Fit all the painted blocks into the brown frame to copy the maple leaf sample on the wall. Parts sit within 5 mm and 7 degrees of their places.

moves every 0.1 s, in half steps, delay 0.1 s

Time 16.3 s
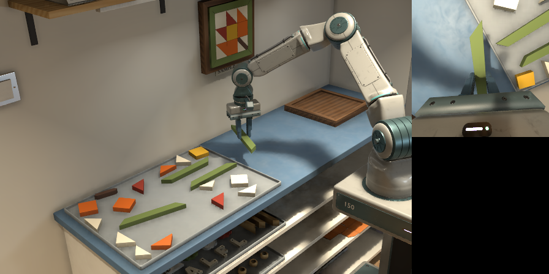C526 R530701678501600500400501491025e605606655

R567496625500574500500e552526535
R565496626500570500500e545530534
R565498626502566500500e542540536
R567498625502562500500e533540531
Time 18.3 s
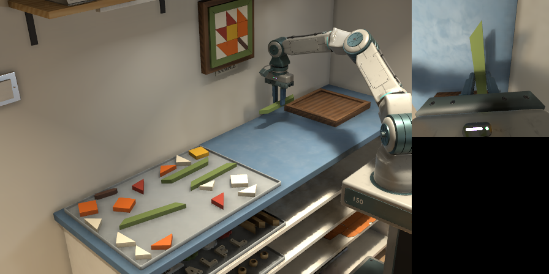C526 R567700743500600500427500569025e628626681

B453499512
B467500509
B483500504
B489500498
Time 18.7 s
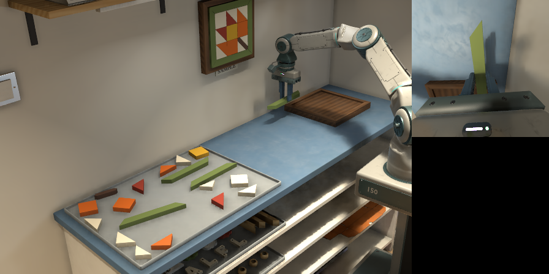C526 R573700750500600500426500567025e636626691

B479500493
B462500487
B449501483
B445501482
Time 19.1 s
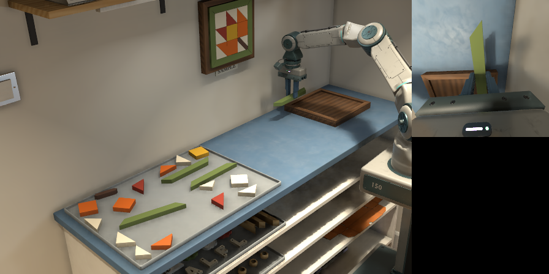C526 R588700765500600500428500570025e647626701

B448501484
B458500488
B473500493
hold
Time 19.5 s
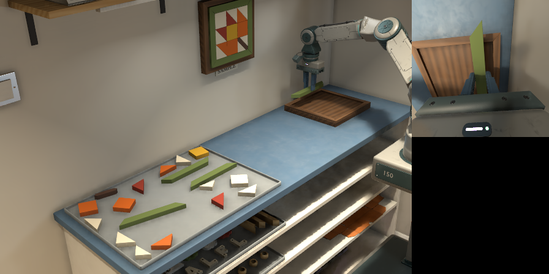C526 R603700778500600500430500572025e662626715

hold
hold
hold
hold
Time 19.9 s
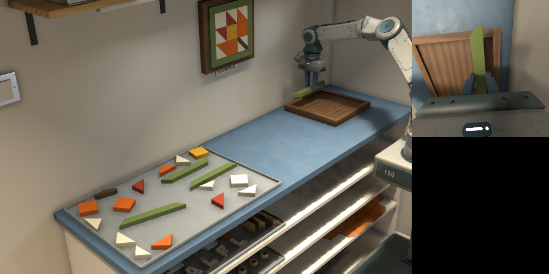C526 R603700778500600500430500572025e662626715

hold
R500514514
R500530530
R501546544498500500500
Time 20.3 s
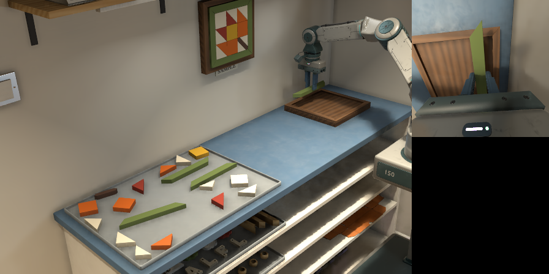C526 R603703782500600500430500572025e661629716

R501548548498500502500
R501542534
R500528516
R499512504
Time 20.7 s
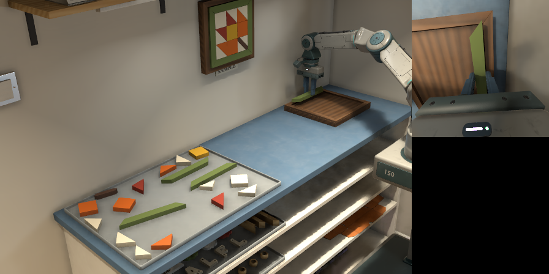C526 R603711788499600499430500572025e656639719

hold
hold
hold
hold
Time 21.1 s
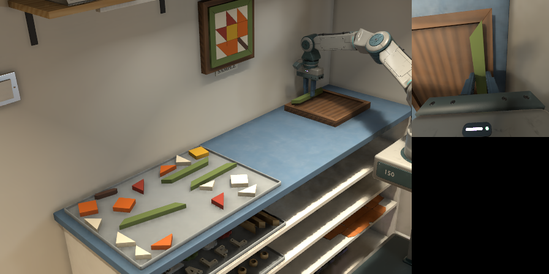C526 R603711788499600499430500572025e656640719

hold
R500500498
R500504498
R502508500
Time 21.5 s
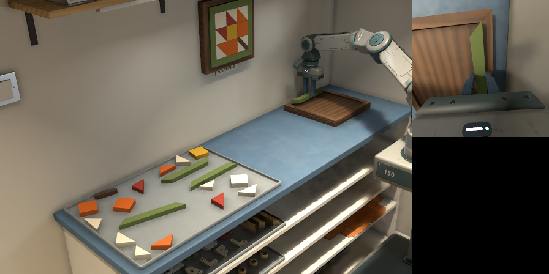C526 R603711787499600499430500572025e656640719

R502514500500498500500
R500512500
R498508500
R498504502
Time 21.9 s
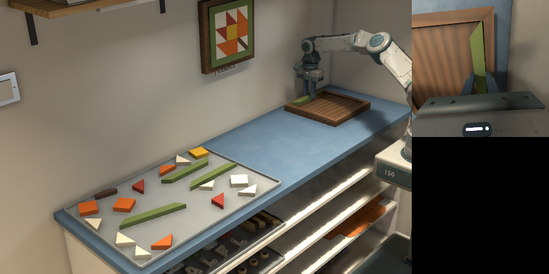C526 R603714788499600499430500571025e656641719

hold
hold
hold
R500502500500500500515
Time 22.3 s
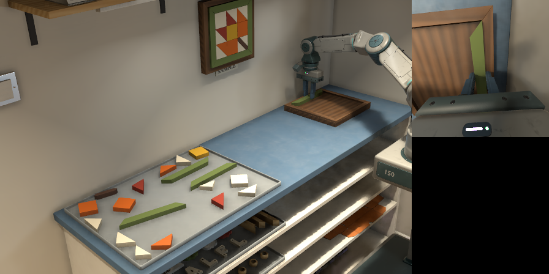C526 R603714788499600499430500571025e656641719

hold
hold
hold
R500490498
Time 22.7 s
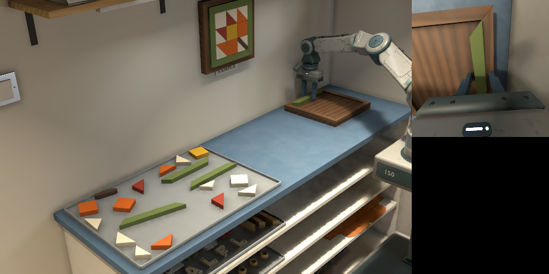C526 R603714788499600499430500571040e656641719

R497474496
R494462477500498500500
R487464441500496500500
R467474412500484500500
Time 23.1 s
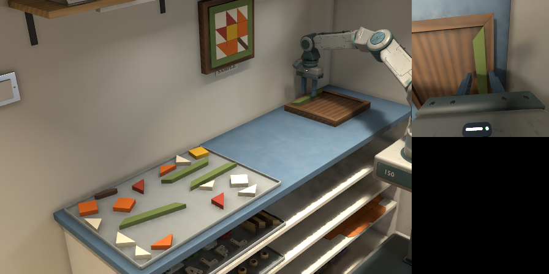C526 R601708780499600500428500570040e659634718

R438486396500470500500
R415496389500456500500
R410498386500448500500
R416500383498442500500
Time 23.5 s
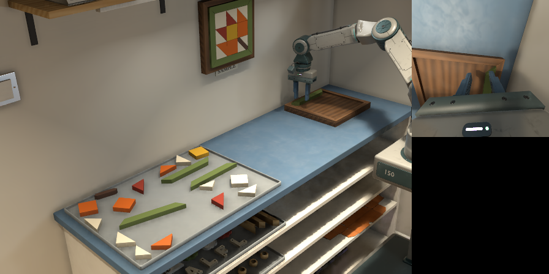C526 R584707758500600500410500544040e657625714

R419500379498436500500
R423500376498432500500
R423500376500428500500
R423500376500426500500
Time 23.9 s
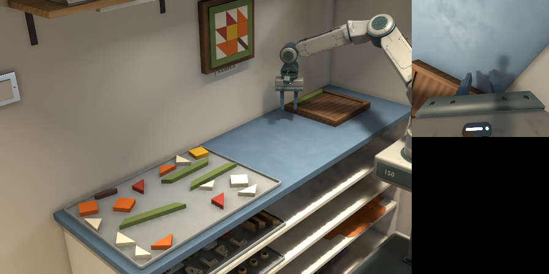C526 R568707733500600500400500496040e650622710

R423500376500422500500
R423500378498420500500
R423500378498420500500
R423500376500420500500
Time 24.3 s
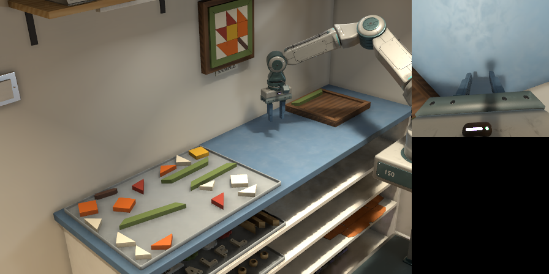C526 R553707707501600500418500443040e638623707

R425500376500420502500
R423500376500420502500
R423502378498420500500
R423502376500422500500
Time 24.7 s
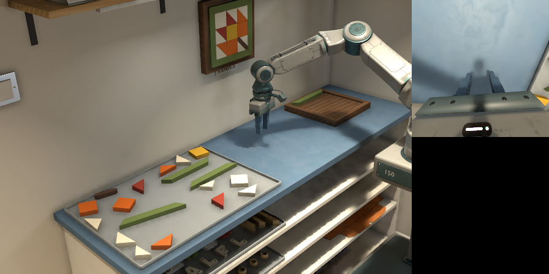C526 R537707682500600500462500408040e623627700

R423502376500424500500
R423500376500428500500
R423500376500432500500
R423500378500438502500
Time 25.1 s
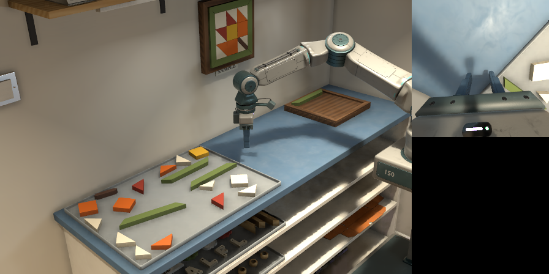C526 R523707660501600500505500400040e605633688

R423500376500442502500
R428500383498450500500
R436502396500460500500
R450502421500472502500
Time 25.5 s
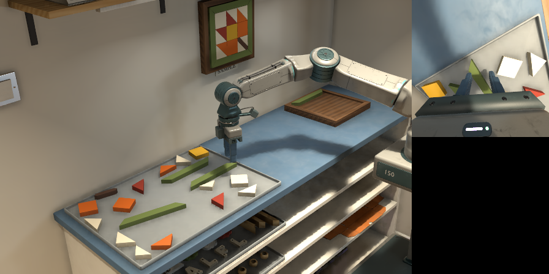C526 R509707636501600500540499409040e590640669

R463500443500482502500
R479500467500490502500
hold
R499500496
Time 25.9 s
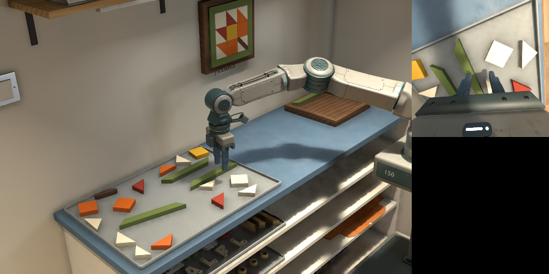C526 R503708628500600500549500413040e585643660

hold
hold
B503500500
B511500500
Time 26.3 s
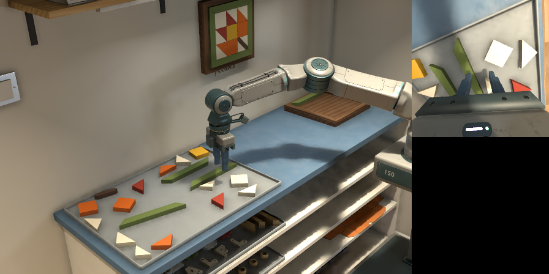C526 R503707628499600500549500413040e585643660

R498500500 B523500500
B536500501
B547500503
B556500503
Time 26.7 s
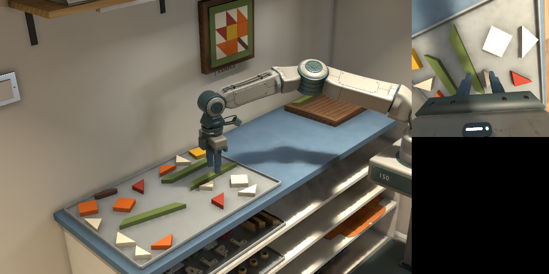C526 R494707620499600500548500412040e576643651

B563500502
B568501502
B570501501
B569500500
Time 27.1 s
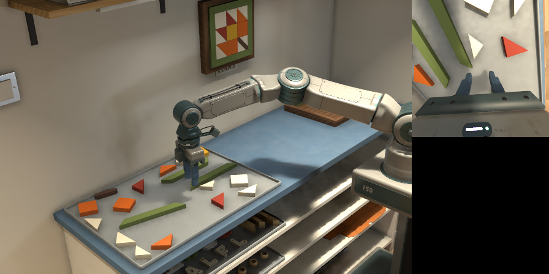C526 R472708597499600500549500413040e557643632

B566500498
B561500499
B554500500
B545500499
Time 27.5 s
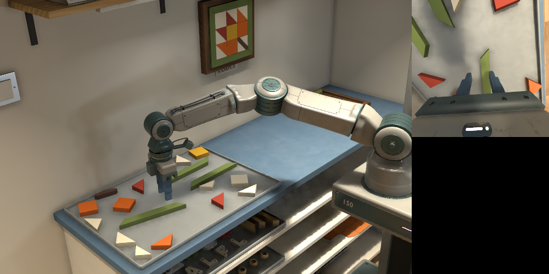C526 R455708581500600500548500413040e538643615

B533500500
B521500500
hold
hold
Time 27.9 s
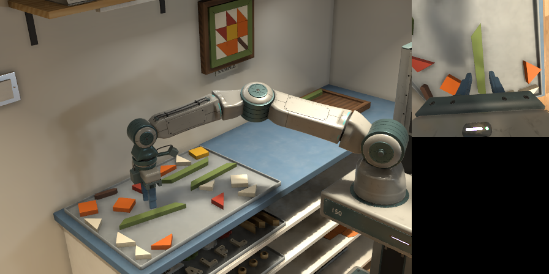C526 R449708576500600500549500413040e531643608

hold
hold
R500500498
hold
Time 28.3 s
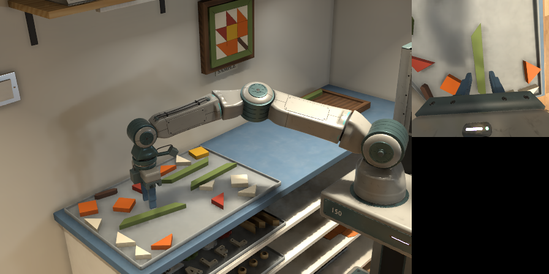C526 R449708576500600500548500413040e532643608

hold
R500502500
R503512504
R505526505e501502506
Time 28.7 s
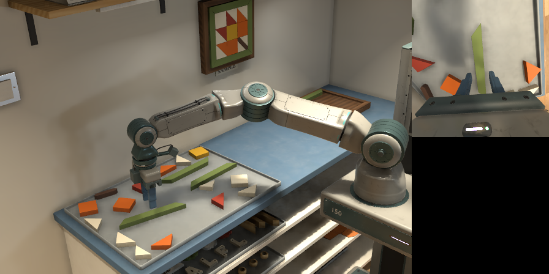C526 R450708576499600500548500412040e532643608

R505540505e500500502
R504544501500500498500
R502536500
R500522500
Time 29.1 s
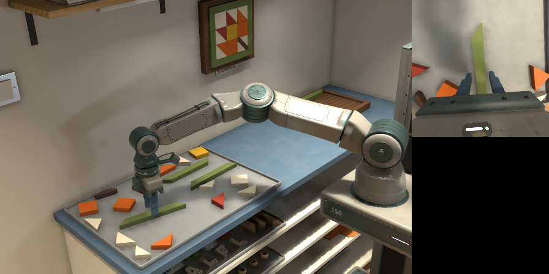C526 R450716577500600500548500412040e531645609

hold
hold
hold
R500500500500500500481
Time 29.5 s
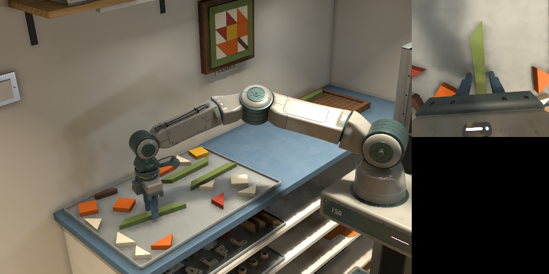C526 R450717577500600500548500412040e531645609

hold
hold
hold
hold
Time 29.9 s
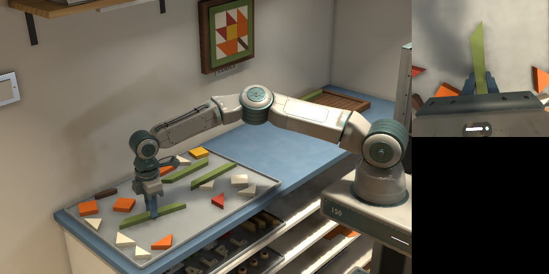C526 R450717577500600500548500412025e531645609

Re501492496
Re502480490
Re502478488
R500488500
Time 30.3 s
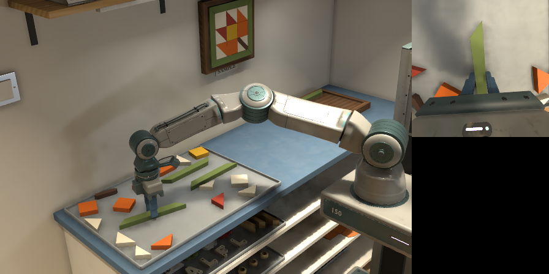C526 R450717577500600500548500412025e531642607

R500472502
R512452514
R529438532500502500500
R553448559500508500500
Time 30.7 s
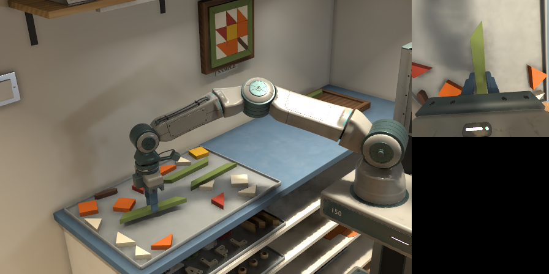C526 R454707581500600500548500412025e534636610

R575468584498512500500
R590490602498514500500
R595496607500516498500
R594498603500520498500
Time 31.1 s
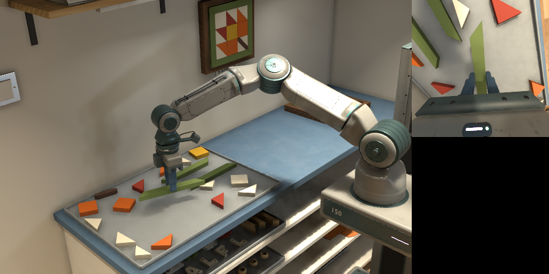C526 R469705599499600500539500408025e550625629

R594500603500520498500
R594500603500522500500
R594500603500522500500
R594500603500524498500
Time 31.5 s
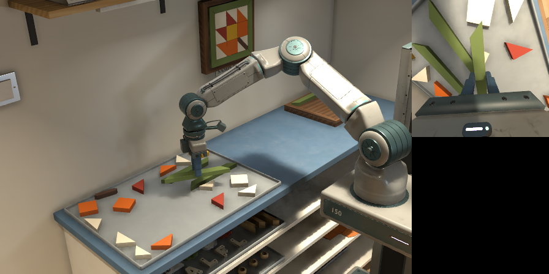C526 R491705622499600500523500403025e569617642

R595500605500524498500
R592500604500526500500
R593500605500526500500
R593500605500528498500
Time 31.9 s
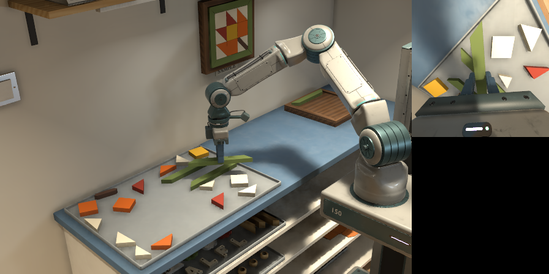C526 R507705641499600500507500400025e588612650

R595500605500528498500
R594500603500528500500
R592500604500528500500
R592500604500528500500
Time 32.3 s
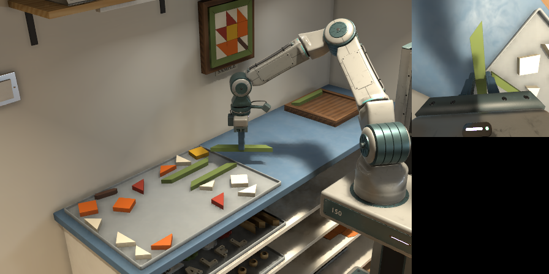C526 R529706665500600499485499401025e606609653

R592500604500528500500
R595500605500528500500
R593502605500528498500
R592502604500526498500e549504503
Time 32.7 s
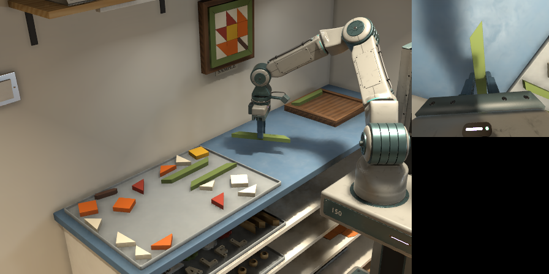C526 R546706684500600499468499405025e620610655

R592500602500526500500e534494495
R594500603502526500500e515486490
R595500605502526500500e503490491
R593500605502524500500e500500500
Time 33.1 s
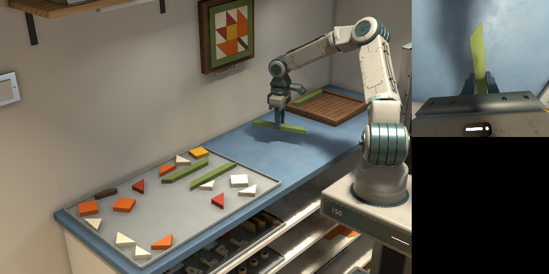C526 R567706708499600499449499414025e625609654

R592500604500522500500e501514510
R594502603500522498500e501526518
R593502605500520498500e502538524
R592500604502518500500e502548530
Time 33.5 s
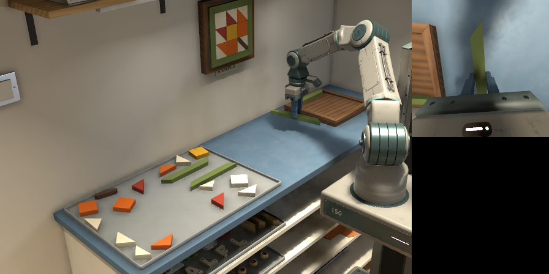C526 R584706727500600499438499421025e625614657

R592500604502518500500e505562534
R583500593502514500500e503568534
R568502579500510498500e503576532
R549502557502508498500
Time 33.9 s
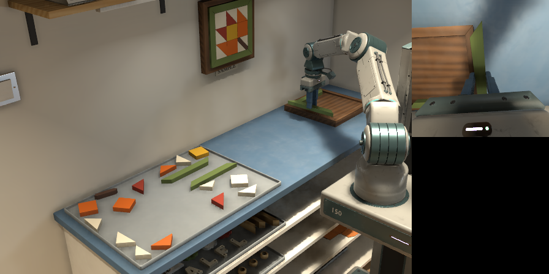C526 R602706747500600499430499428025e626628664

R534502537
R517498518502502500500
R507500505
hold
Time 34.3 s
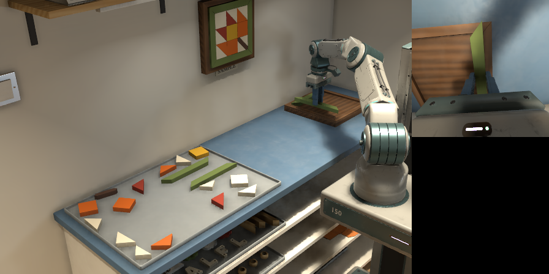C526 R605706751500600500429500429025e626634666

R500500500
hold
R493504505
R486512512500502498500e488534512
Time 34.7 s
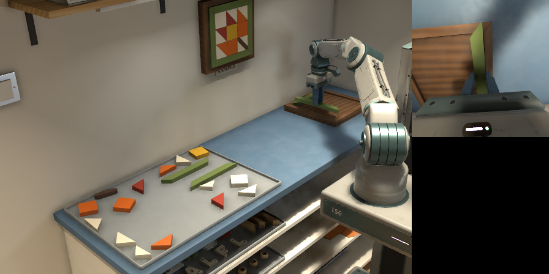C526 R605706751500600500429500430025e625635667

R484516513e484540515
R487512510e488532512
R493504505500500500500
hold
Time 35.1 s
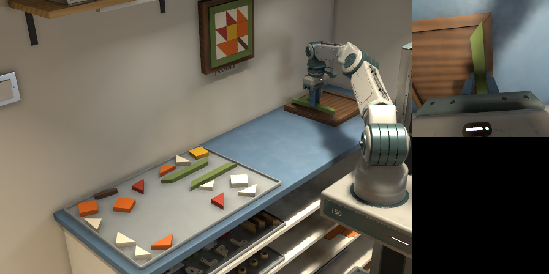C526 R602709753501600499428500430025e623641669

hold
hold
R500502500
R500504500
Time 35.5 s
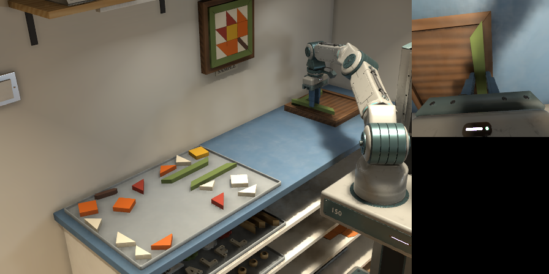C526 R602709754501600499428500430025e623641669

R500510500
R500514500e510514502
R500520500
R500522500
